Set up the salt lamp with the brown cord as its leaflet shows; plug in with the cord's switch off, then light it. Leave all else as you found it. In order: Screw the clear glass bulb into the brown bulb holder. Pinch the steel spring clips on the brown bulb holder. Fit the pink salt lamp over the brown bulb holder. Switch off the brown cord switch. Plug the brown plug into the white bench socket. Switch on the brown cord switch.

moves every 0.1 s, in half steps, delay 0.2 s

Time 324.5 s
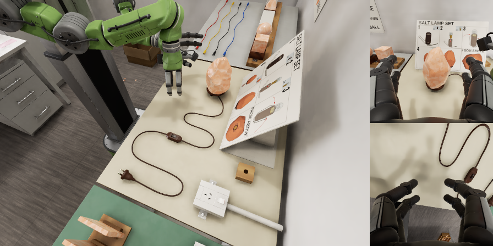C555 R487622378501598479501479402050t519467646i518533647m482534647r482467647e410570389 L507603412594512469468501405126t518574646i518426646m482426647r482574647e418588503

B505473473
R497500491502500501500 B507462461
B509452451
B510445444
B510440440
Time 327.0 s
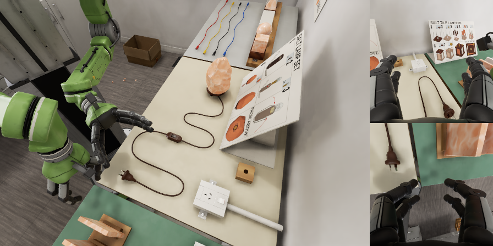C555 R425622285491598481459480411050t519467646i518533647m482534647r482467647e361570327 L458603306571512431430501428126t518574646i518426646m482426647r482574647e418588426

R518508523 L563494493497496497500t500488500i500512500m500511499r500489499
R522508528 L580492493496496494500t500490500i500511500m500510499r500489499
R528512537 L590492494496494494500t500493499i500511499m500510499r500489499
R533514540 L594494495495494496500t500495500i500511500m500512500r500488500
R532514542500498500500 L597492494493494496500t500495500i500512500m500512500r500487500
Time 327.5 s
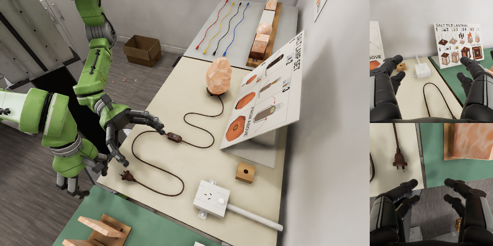C555 R429624289491598481459479411050t519467646i518533647m482534647r482467647e363571328 L471602305573509432432501427107t518562647i518439647m482438647r482562646e413589423

R531514540 L595492493494494494500t500494500i500512500m500513500r500488500
R525512533 L589492493496494494500t500492500i500505500m500505500r500494500
R519508525 L580492495497494497500t500491500i500504500m500505500r500496500
R513504519 L561494495497496497500t500491500
R508502515 L539496496t500499500i500507500m500508500r500492500
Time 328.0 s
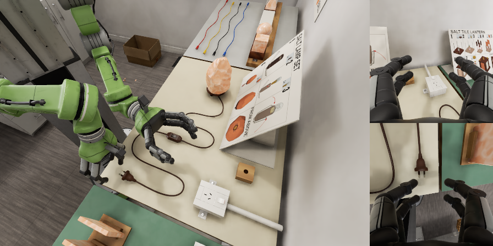C555 R438628299491598481459479411050t519467646i518533647m482534647r482467647e369572329 L497600303577502436436500423081t518552647i518455647m482454646r482545646e411592410

R503502509 L517496499t500491499i500521497m500521497r500479497
L504498501500498500500t500499500i500499500m500499500r500501500
Lt500499500i500494501
Lm500489501
L497498501i500496500
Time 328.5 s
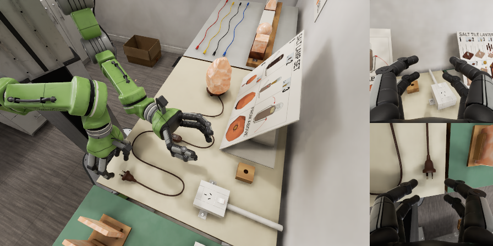C555 R440629302491598481459479411050t519467646i518533647m482534647r482467647e370572330 L507600302578500438438500422058t518541646i518468646m482468645r482532645e414593405

hold
R498498499
hold
hold
R498500499
hold
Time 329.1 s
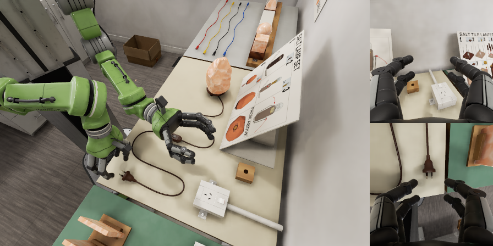C555 R440629302491598481459479411050t519467646i518533647m482534647r482467647e370572330 L507600302578500438438500422070t518543647i518457647m482457646r482543646e414593405

hold
R501514496500502500500
R502528492
R503536490500502500500
R505536491499504497500
R502534494
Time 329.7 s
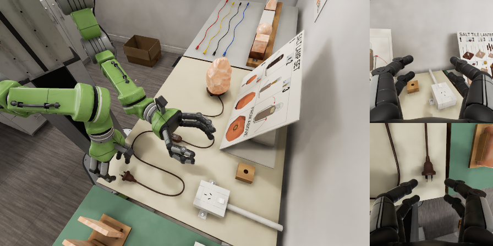C555 R441633301491598481458479411050t519467646i518533647m482534647r482467647e371573329 L507600302578500438438500422070t518543647i518457647m482457646r482543646e414593405

R499528497
R498526499
R498520499500500500500
R497512501
hold
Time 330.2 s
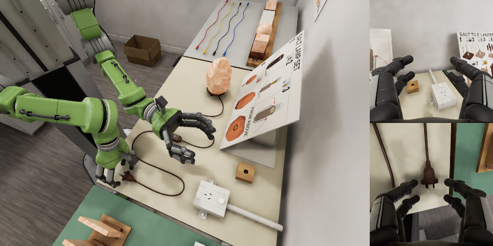C555 R442641299491598481457479412050t519467646i518533647m482534647r482467647e372576329 L507600302578500438438500422070t518543647i518457647m482457646r482543646e414593405

hold
hold
Rt500505501i500494500m500494500r500506500
Rt500510501i500489500m500489500r500511500
Rt500512500i500488500m500488500r500512500
Rm500491500
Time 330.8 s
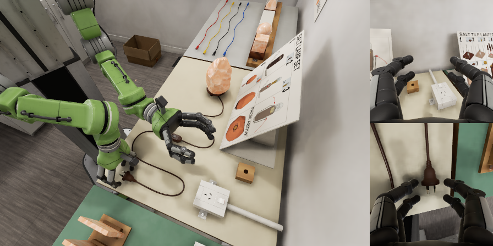C555 R442642300491598481457479412044t519470647i518530647m482531647r482470647e372576329 L507600302578500438438500422070t518543647i518457647m482457646r482543646e414593405

Rt500505498i500492498m500493498r500507498
Rt500510496i500483494m500487495r500513495
Rt500516494i500475490m500481492r500520492
Rr500516493
Rt499518494i500475491m500489496r500511496
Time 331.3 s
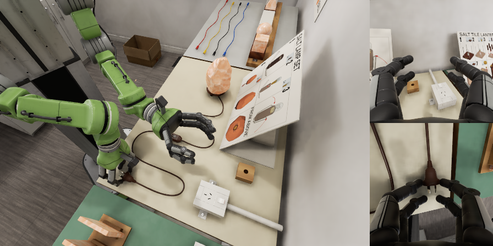C555 R442642300491598481457479412029t519478646i518523647m482514644r482487644e372576329 L507600302578500438438500422070t518543647i518457647m482457646r482543646e414593405

Rm500493498r500506498
hold
Rt500517494i500474490
hold
R498488499 L497496501498502499500
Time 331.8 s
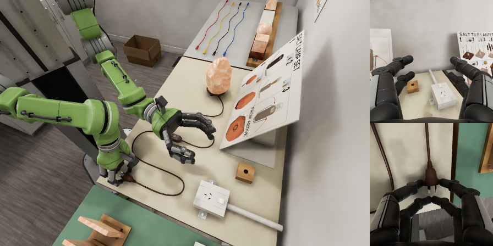C555 R442642300491598481457479412028t518479646i518523647m482506642r482494641e372576329 L507600302578500438438500422070t518543647i518457647m482457646r482543646e414593405

R498468499 L496494501497508501500
R499444502 L494490500496516501500
R499424502 L491486501493522502500
R503414499493498496500 L489484503492526504500
R509412490483496488500 L486480504491530503500
R517428480470492477500 L484476505491534503500
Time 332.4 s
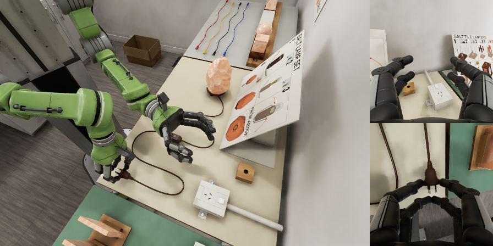C555 R442632300491598481457479412028t518478646i518523647m482506642r482494642e372573329 L506598302572499430430496429070t518543647i518457647m482457646r482543646e413592406

R526450471457488465500 L479476506490538505500
R530466468454488455500 L475478505492538506500e503482490
R528472467455488450500 L475478506492538504500e508488488
R527474469459488445500 L472480508492538504500e511490487
R526474471463486439500 L470480509494538504500
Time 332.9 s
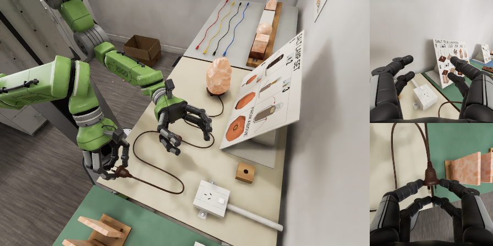C555 R448615293517587454456465417028t518478646i518522647m482506642r482494642e362575333 L501592303547495412412488454070t518543647i518457647m482457646r482543646e411586405

R524472472471484436500 L468478508495540503500
R521474475476482433500 L465480510496540501500
R517476480484478434500i499474490r500507497 L465480512498540499500
R515476486490474434500i499474490 L465480512500540500500
R509478490497474440500i499474490 L467484510501536498500
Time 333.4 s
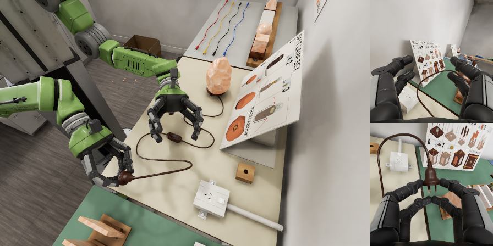C555 R457607284562548438447468422028t518478646i518522647m482506642r482494642e342585336 L492587305514491401402483488070t518543647i518457647m482457646r482543646e415585402

R503484497502476456500i498474490 L474486508499528497500
R500488500502478467500i498474490 L479490508501522498500
R499488497504480470500i498474490 L479490506501520496500
R495488496504480470500i498474490 L479490506501520496500
R492486498505478472500i498474490 L479490506501520496500
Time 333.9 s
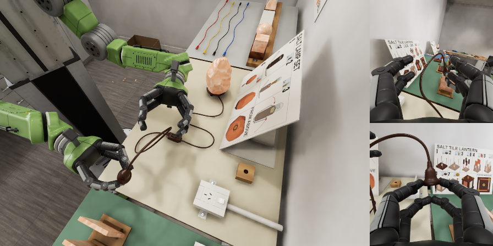C555 R461601282588512454455489411028t518478646i518522647m482506642r482494642e334588339 L484583307486491401403484516070t518543647i518457647m482457646r482543646e422584399

R493488508506474477500i498474490 L479490508501520496500
R495486509506474477500i498474490 L479490508501520496500
R492486510508466475500i498474490 L476490509502522494500
R487482515509452473500i498474490 L469486511501528490500
R480482523507440477500i498474490 L463482511502534488500
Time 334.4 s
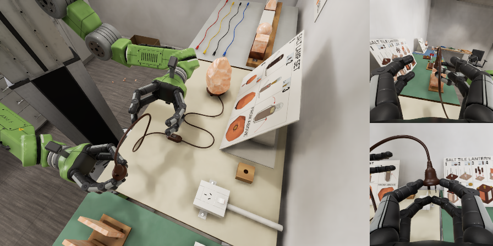C555 R460597283596492473473503404028t518478646i518522647m482506642r482494642e338576338 L478581309468493406406487533070t518543647i518457647m482457646r482543646e427583397

R475484530504432487500i498474490 L460482512504536487500
R472488535497430495500i498474490 L463486511505532485500
R469488536491432503500t501517494i497474489 L469488511503528484500
R470488532485442508500i497474489 L474490508502522488500
R477490526485456508500i497474490 L481490506501516492500
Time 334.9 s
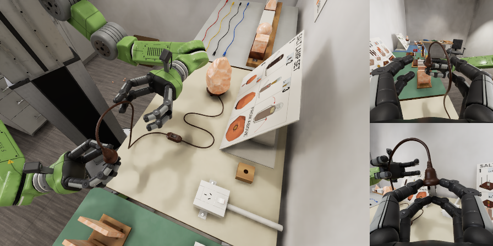C555 R454593291594477524527509404028t518478646i518522647m482506642r482494642e348577329 L469578312443501418418495557070t518543647i518457647m482457646r482543646e433581394

R484492518488470504500i497474490 L485494506500510494500
Ri497474490 L491498503501506496500
Ri497474490
R499496502500498500500i497474490 L497498501
Ri497474490
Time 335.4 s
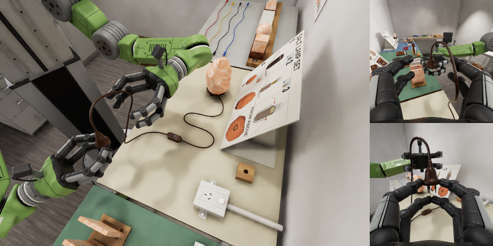C555 R449592297581486557557503418028t519478647i518522647m482506642r482494642e354575321 L464576314433506426426500567070t518543647i518457647m482457646r482543646e436579392

R499498502i497474490
Ri497474490
Ri498474490
Ri498474490
Ri498474490
R499498504i498474490
Ri498474489e503494499
Ri498474489
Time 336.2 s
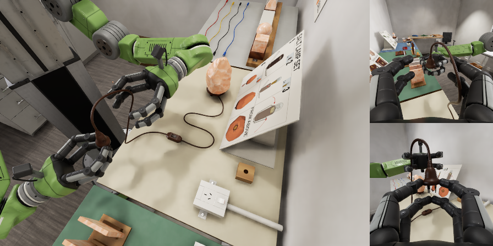C555 R449592298581486557558503419028t519478647i518522647m482506642r482494642e354575320 L464576314433506426426500567070t518543647i518457647m482457646r482543646e436579392

Ri498474490
Ri498474490
Ri498474490
Ri498474489 L495498496t500496500i500504500m500504500r500496500
Ri498474489 L480498483501498498500t500490500i500509500m500510500r500490500
Ri498474489 L466500468503498499500t500488500i500512500m500512500r500488500
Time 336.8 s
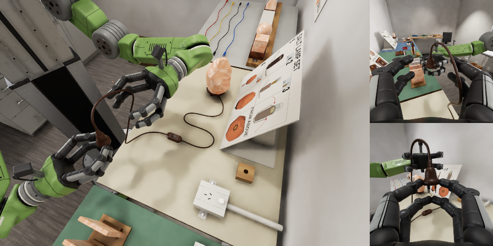C555 R449592298581486557558503419028t519478647i518522647m482506642r482494642e354575320 L464576314433506426426500567070t518543647i518457647m482457646r482543646e436578392

Ri498474490 L458500461504496499500t500488500i500512500m500512500r500488500
Ri498474490 L461500460505496497500t500492498i500512498m500511498r500489498
Ri498474489 L467500466t500481495i500527492m500527492r500473492
Ri498474489 L475502475t500473490i500538484m500538484r500462484
Ri498474489 L478502478t500479492i500528488m500529488r500471488
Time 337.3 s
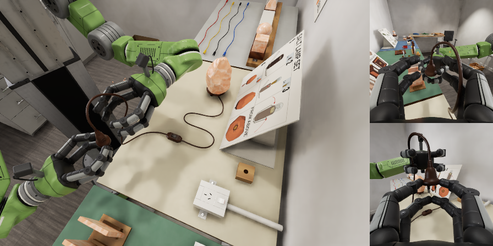C555 R449592298581486557558503419028t519478647i518522647m482506642r482494642e354575320 L456577305434509425425499566040t518528646i518472646m482472646r482528646e432579392

Ri498474489 L482500484t500492498i500509498m500509498r500491498
Ri498474490 L490500492t500516507i500478509m500482508r500518508
Ri498474490 Lt500523508i500475509m500478508r500521508
Rt499517494i498475490 Lt500524505r500523507
R501496503i498474490 Lt500512502r500518504
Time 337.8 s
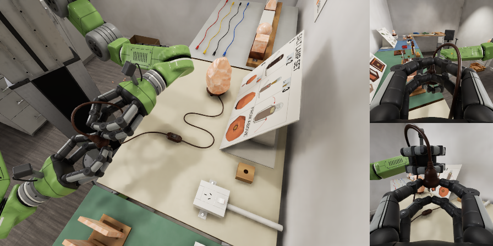C555 R449592298581486557558503419028t519478646i518522646m482506642r482494642e354575320 L452577300435510425425499566001t518512643i518494641m482492641r482506640e430580391

Ri498475490 L497498501t500499499r500505501
Ri498475490 Lt500494499
Ri498475490 Lt500494499r500498500
Ri498474490
Ri498474490
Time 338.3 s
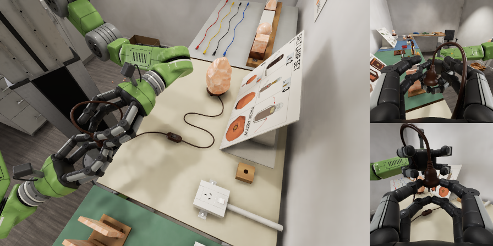C555 R449592298581486557558503419028t518478647i518522646m482506642r482494642e354575320 L451577300435510425425499566041t518530647i518473647m482473647r482529647e430580392

Ri498475490 L499500502
Ri498475490
Ri498475490
Ri498475490
Ri498475490 L497498501
Ri498475490
Ri498475490
Ri498475490
Ri498475490
Ri497475490
Ri497475490
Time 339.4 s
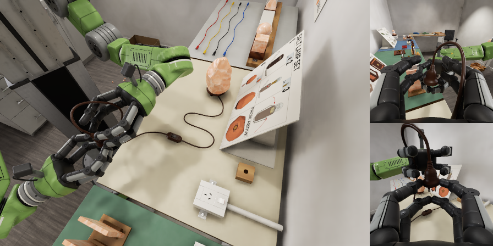C555 R449592298581486557558503419028t518478647i518522646m482506642r482494642e354575320 L452577300435510425425499566038t518527647i518473647m482473647r482528647e430580392

Ri497475490
Ri497475490
Ri497475490
Ri497475490
Ri497475490
Ri497474490
Ri497474489
Ri497475489
Ri497475489
Ri497475490
Ri497475490
Ri497475490
Ri497475490
Ri497475490
Ri497475490
Ri497475490
Ri496475490
Ri496475490
Ri496475490
Ri496475490
Ri496475490
Ri496475490
Ri496475490
Ri496475490
Rt501517494i496475490
Ri496475490
Ri496475490
Ri496475490
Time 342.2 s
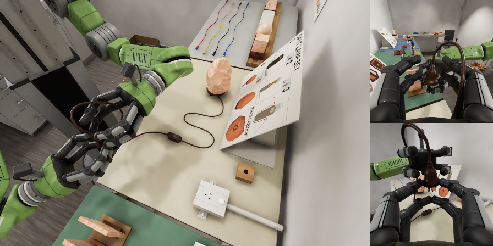C555 R449592298581486557558503419028t519478647i518522646m482506642r482494642e354575320 L452577300435510425425499566038t518527647i518473647m482473647r482528647e430580392

Ri496475490
Ri496475490
Ri496475490
Ri496475490
Rt499517494i496475490
Ri496475490
Ri496475490
Ri496475490
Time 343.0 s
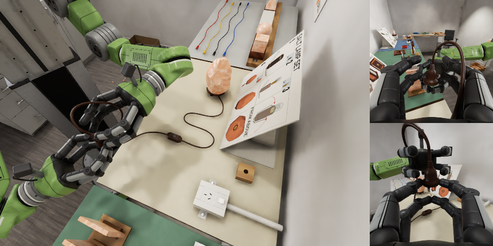C555 R449592298581486557558503419028t519478647i518522646m482506642r482494642e354575320 L452577300435510425425499566038t518527647i518473647m482473647r482528647e430580392

Ri496475490
Ri496475490
Ri496475490
Ri496475490
Ri496475490
Ri496475490
Ri496475490
Ri496475490
Ri496475490
Ri496475490
Ri496475490
Ri496475490
Ri496475490
Ri496475490
Ri496475490
Ri496475490
Ri496475490
Ri496475490
Ri496475490
Ri496475490
Ri496475490
Ri496475490
Ri496475490
Ri496475490
Ri496475490
Ri496475490
Ri495475490
Ri495475490
Ri495475490
Ri495475490
Ri495475490 L497498501501500496500
Ri495475490 L494498498505500491500
Ri495475490 L492498498511502487500
Ri495475490 L492496498511502485500
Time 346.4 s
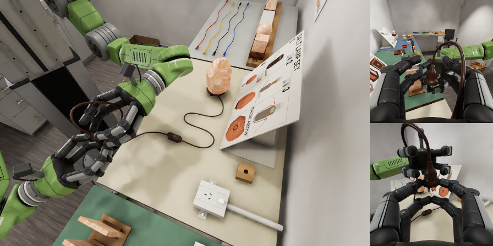C555 R449592298581486557558503419028t519478647i518522646m482506642r482494642e354575320 L451577300435512425425500566038t518527647i518473647m482473647r482528647e430580392

Ri495475490 L492496498511500485500
Ri495475490 L492496498509500484500
Ri495475490 L492496498509500484500
Ri495475490 L492496498511502485500
Ri495475490 L492498498511502487500
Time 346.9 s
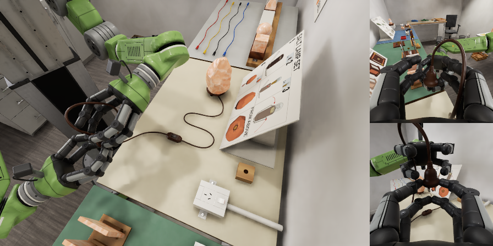C555 R449592298581486557558503419028t519478647i518522646m482506642r482494642e354575320 L450577298437528427425504566038t518527647i518473647m482473647r482528647e430578391

Ri495475490 L493496496509500486500
Ri495475490 L494496498508500488500
Ri495475490
Ri495475490 L497498501
Ri495475490 Lt500499500
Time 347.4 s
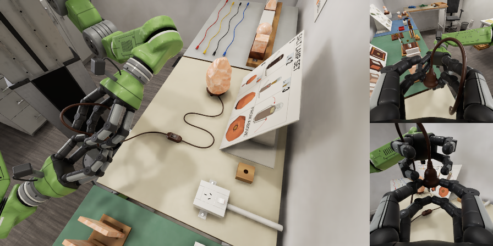C555 R449592298581486557558503419028t519478647i518522646m482506642r482494642e354575320 L449577298440541431426507567038t518527647i518473647m482473647r482528647e431576389

Ri495475490 Lt500499499
Ri495475490
Ri495475490
Ri495475490
Ri495475490 Li500501500m500501500r500498500
Ri495475490 Lt500496501i500506500m500505500r500494500
Ri495475490
Ri495475490 Lt500496501i500506500m500505500r500494500
Ri495475490 Lt500494500i500506500m500505500r500494500
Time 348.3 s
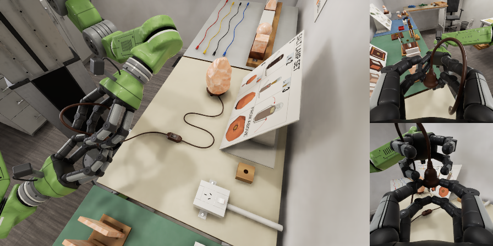C555 R449592298581486557558503419028t519478647i518522646m482506642r482494642e354575320 L449577298440541431426507567035t518526646i518475647m482474647r482526647e431576389

Ri495475490 Lt500494500i500506500m500505500r500494500
Ri495475490 Lt500494500i500506500m500505500r500494500
Ri495475490 Lt500494500i500506500m500505500r500494500
Ri495475490 Lt500494500i500506500m500506500r500498500
Ri494475490 Lt500494500i500506500m500501500r500499499
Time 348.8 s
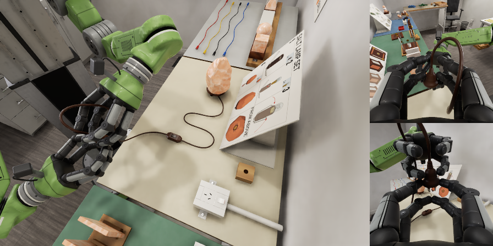C555 R449592298581486557558503419028t519478647i518522646m482506642r482494642e354575320 L449577298440541431426507567017t518517647i518484647m482482647r482517647e431576389

Ri494475490 Lt500494500i500506500m500500499
Ri494475490 Lt500494500i500506500
Ri494475490 Lt500494499i500507499
Ri494475490 Lt500493499i500508499
Ri494475490 Lt500496498i500505498m500502499r500497499
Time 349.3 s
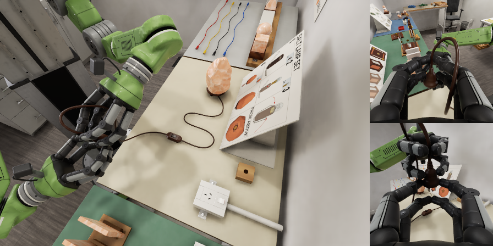C555 R449592298581486557558503419028t519478647i518522646m482506642r482494642e354575320 L449577298440541431426507567002t518509648i518491648m482482647r482517647e431576389

Ri494475490 Lt500485493i500520490m500517494r500481493
Ri494475490 Lt500479489i500528484m500525489r500474488
Ri494475490 Lt500482492i500524488m500520492r500479491
Ri494475490 Lt500482492m500520492r500479491
Ri494475490 Lt500482491i500525487m500521491r500478490
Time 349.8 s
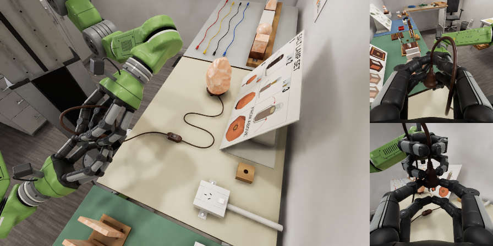C555 R449592298581486557558503419028t519478647i518522646m482506642r482494642e354575320 L449577298440541431426507567000t519508648i518491648m482484646r482515647e431576389

Ri494475490 Li500526486
Ri496476490 Lt500481490i500527485m500523490r500476489
Rt500508498i497488497m500497499r500503499 Lt500480490i500528485
Rt500499500i500500501m500500501r500499500 Lt500480489i500528484m500524489r500475488
Ri500501500m500501500 Lt500479489i500529484r500474488
Rt500499500i500501500m500502500r500499500 Li500530483m500525488r500473487
Rt500498500i500502499m500502500r500498500 Lt500478488i500531482m500526487r500472486
Rt500497500i500503499m500503500r500497500 Lm500527487
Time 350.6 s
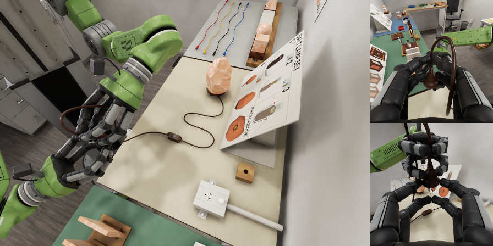C555 R449592298581486557558503419031t519476647i518524647m482507643r482493642e354575320 L449577298440541431426507567000t519507648i518491648m482485646r482515647e431576389

Rt500492500i500508500m500516503r500483503 Lt500477487i500532481r500471485
Ri500508500m500520503r500480503 Lm500528486
Ri500505500m500518503r500482503 Li500533480m500529485r500470484
Rm500511502 Lt500476486i500534479r500469484
Rr500495501 Lm500530484r500468483
Rr500497501 Lt500475486i500535478m500531484
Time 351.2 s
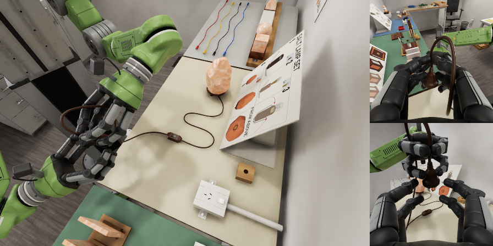C555 R449592298581486557558503419048t519468647i518532647m482526645r482474645e354575320 L449577298440541431426507567000t519507648i518491648m482485646r482515647e431576389

Lt500475485i500536477m500532483r500467482
R497500501m500501500 Lr500467481
R487500494 Lt500474484i500537476m500533482r500466481
R471502484 Lt500473484i500538475r500465480
R455504470 Lm500534481
R438506459 Lt500473483i500539474m500535480r500464479
